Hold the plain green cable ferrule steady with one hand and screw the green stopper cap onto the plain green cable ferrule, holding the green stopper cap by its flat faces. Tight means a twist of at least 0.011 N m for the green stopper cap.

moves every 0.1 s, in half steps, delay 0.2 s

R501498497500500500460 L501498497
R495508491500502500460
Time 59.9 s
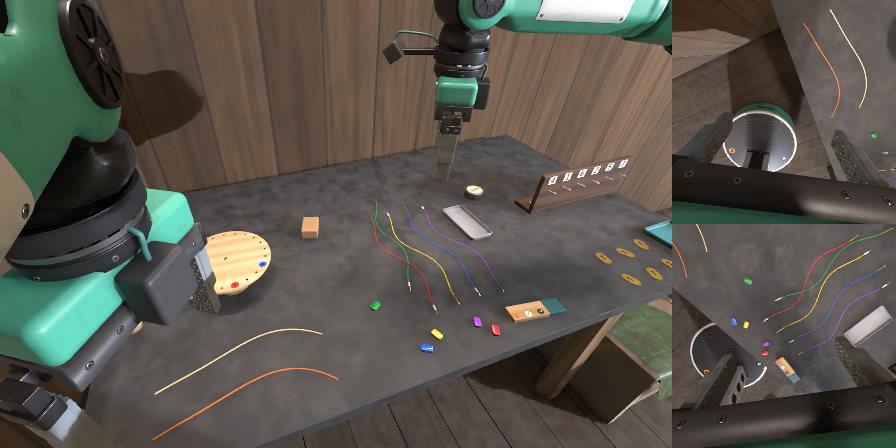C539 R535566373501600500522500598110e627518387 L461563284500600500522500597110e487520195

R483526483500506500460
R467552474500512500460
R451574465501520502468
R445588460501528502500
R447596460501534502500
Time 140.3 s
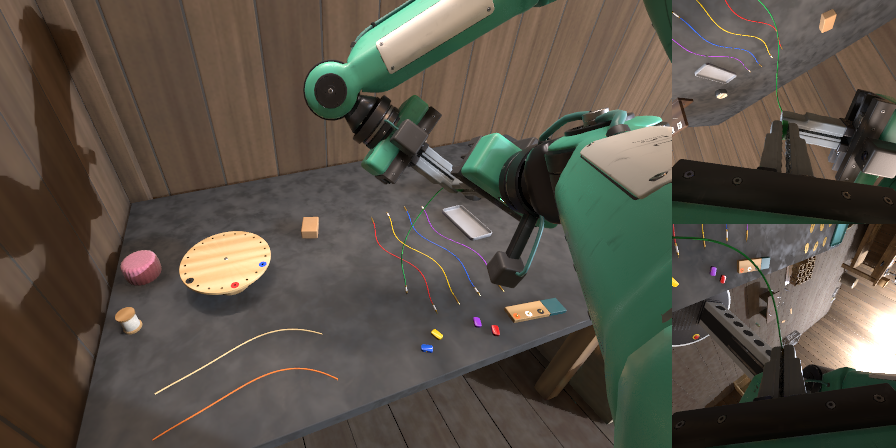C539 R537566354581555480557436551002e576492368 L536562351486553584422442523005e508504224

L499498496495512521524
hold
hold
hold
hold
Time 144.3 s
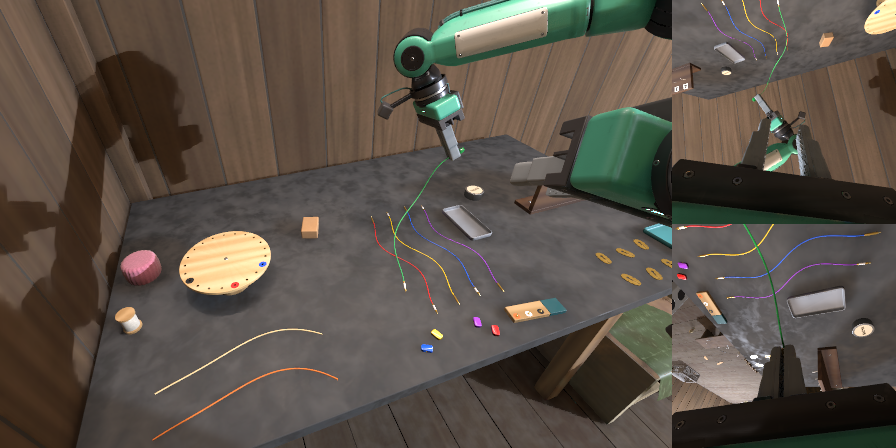C539 R554585414544589488478524595002e613510386 L542543322485553584405468503029e501496199

R455564570488436530500
R447566564489434529500
R440566558494434530500 L501498497
R434566552496434529500
R430566542498434529500
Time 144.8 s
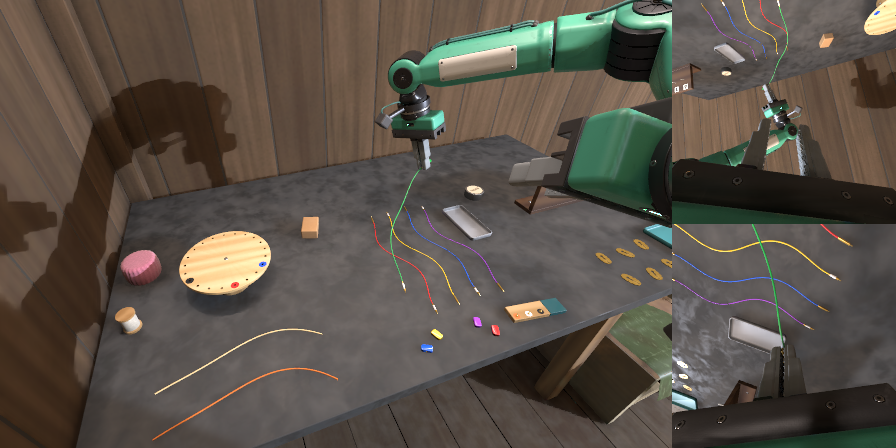C539 R543602433525596493426524562002e608525391 L541543322485553583405468503029e501496199

R429570534501436525500
R431572527503442525500
R444572521504456518500
R458568513505472513500e439530497
R474556505503486508500e444518493
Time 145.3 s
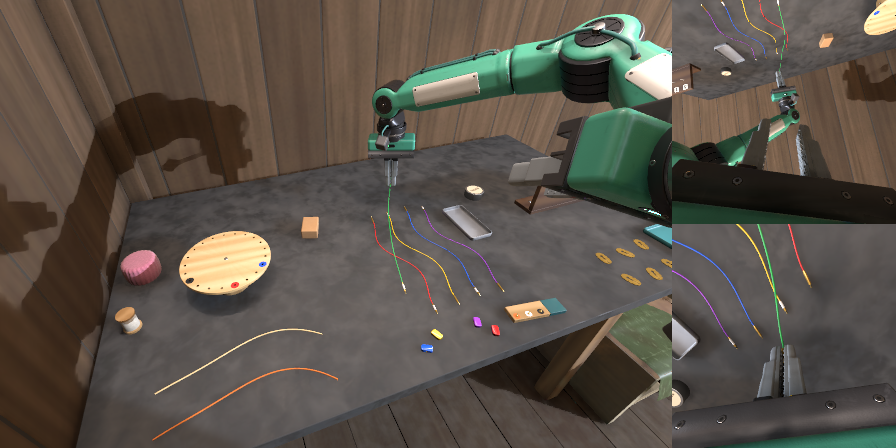C539 R526621444506600498401506511002e594533392 L541543322485553583405468503029e501496199

R487542500e451504488
R497528497e455498489
R499516496e462498490
R501508497e471498491
R501504497e478500493
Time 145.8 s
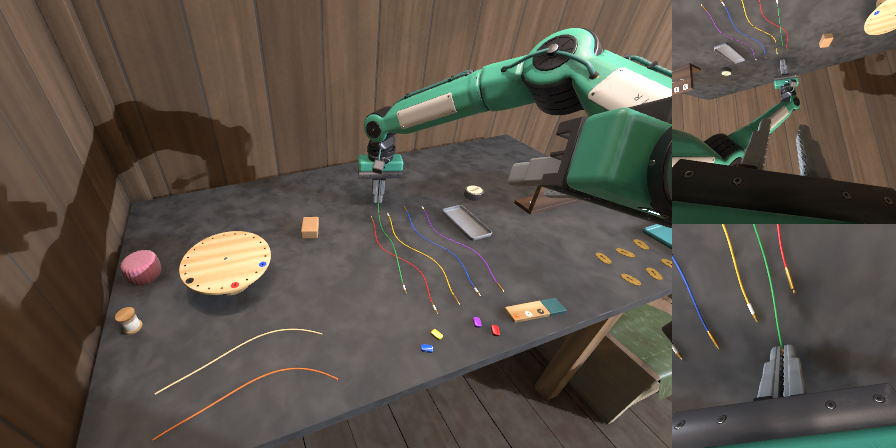C539 R520635447500600500400500498002e582536390 L541544322485553583405468503029e501496199

hold
hold
hold
R501498497500500500528
hold
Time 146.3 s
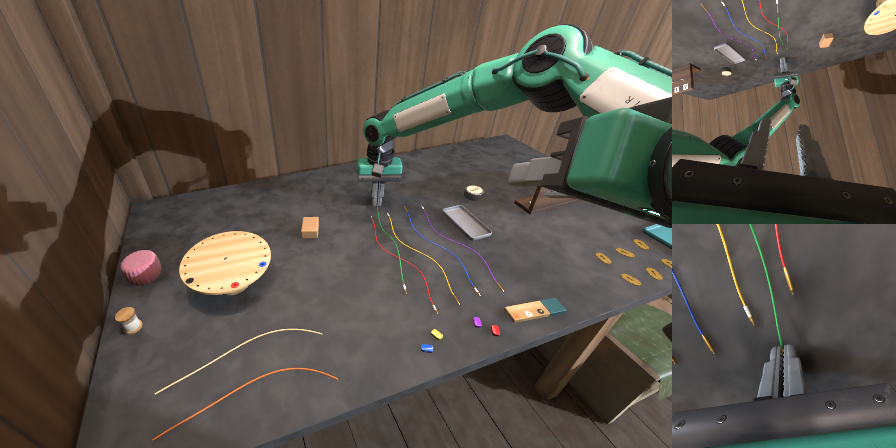C539 R520636447500600500400500498002e579535389 L541543322485553583405468503029e501496199

R501496497
hold
hold
R503482497
R503462497
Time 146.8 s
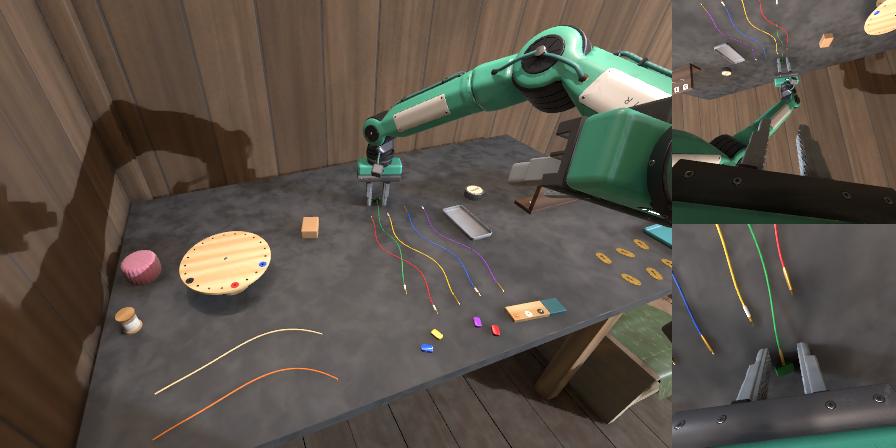C539 R520637447500600500400500498030e579535389 L541543322485553583405468503029e501496199

R503434497
R503412497
R503404497e517458494
R503412497e510462492
R503430497e504472492
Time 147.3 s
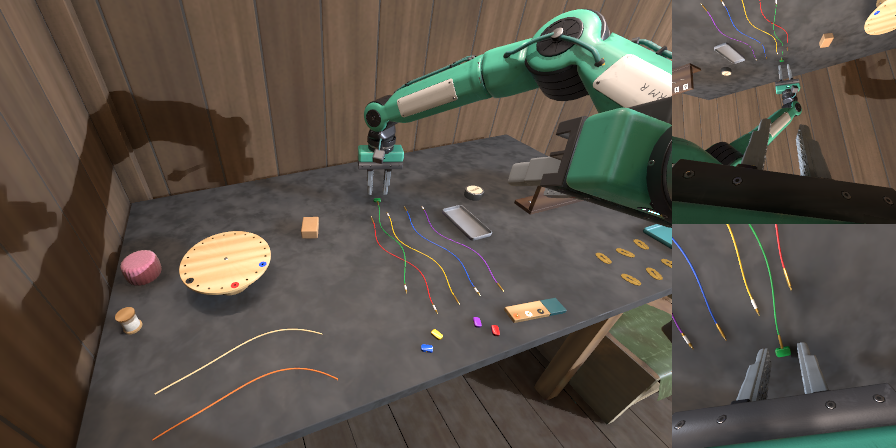C539 R520625447500600500400500498030e583529389 L541543322485553583405468503029e501496199

R503448497
R503470497
hold
hold
R501496497
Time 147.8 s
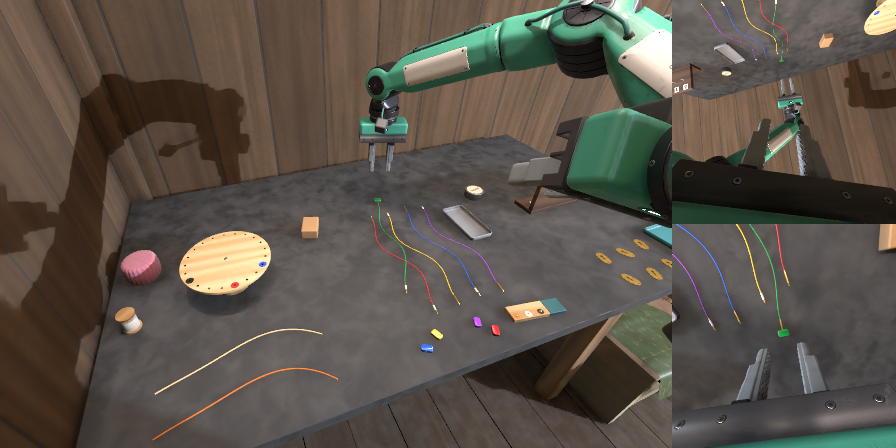C539 R520609446500600500400500498030e586521388 L541543322485553583405468503029e501496199

hold
hold
hold
hold
hold
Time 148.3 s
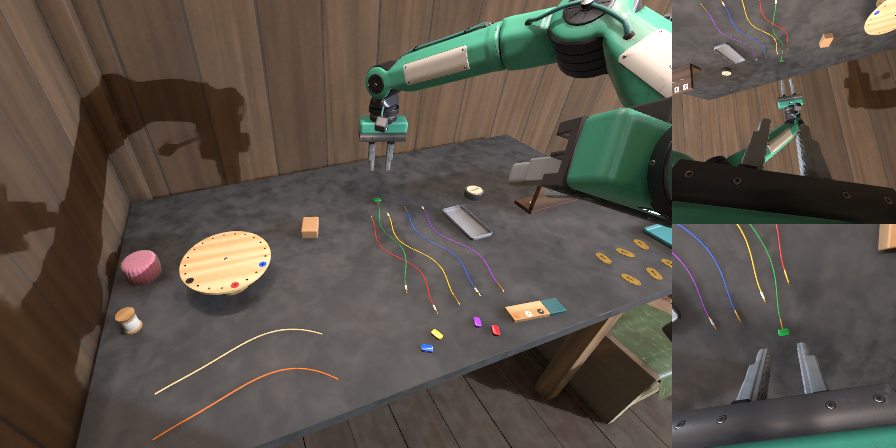C539 R520609447500600500400500498030e586521388 L541543322485553583405468503029e501496199

hold
hold
hold
hold
hold
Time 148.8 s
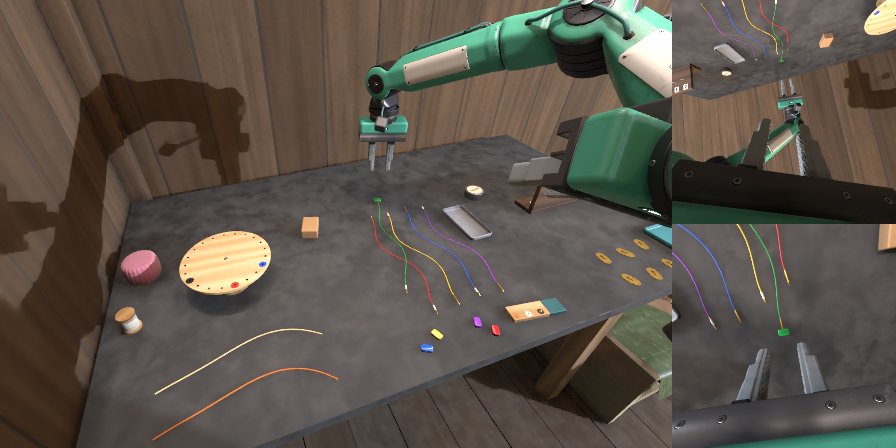C539 R520609447500600500400500498030e586521388 L541543322485553583405468503029e501496199

hold
hold
hold
hold
hold
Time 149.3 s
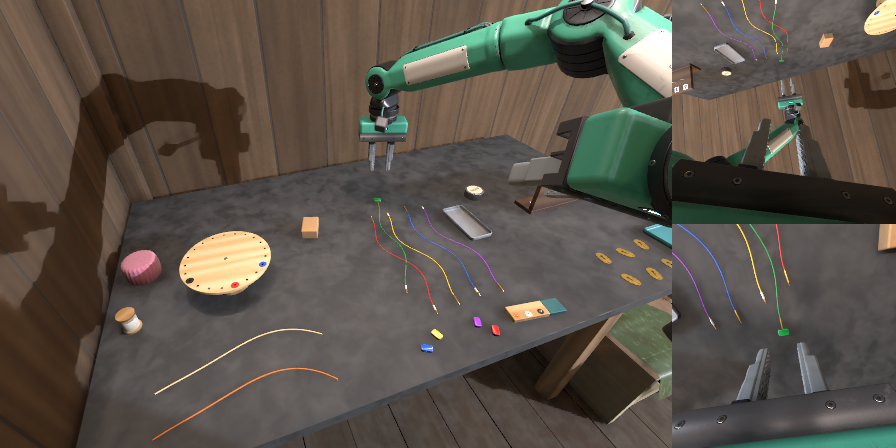C539 R520609447500600500400500498030e586521388 L541543322485553583405468503029e501496199

hold
hold
hold
hold
hold
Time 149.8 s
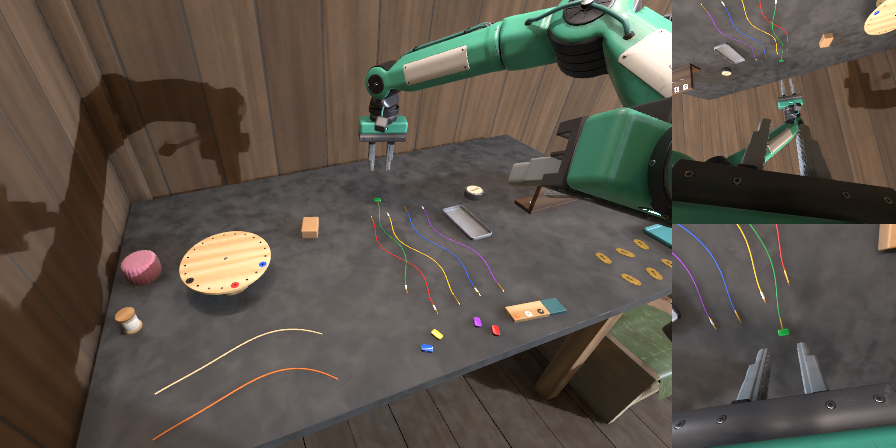C539 R520609447500600500400500498030e586521388 L541543322485553583405468503029e501496199

done
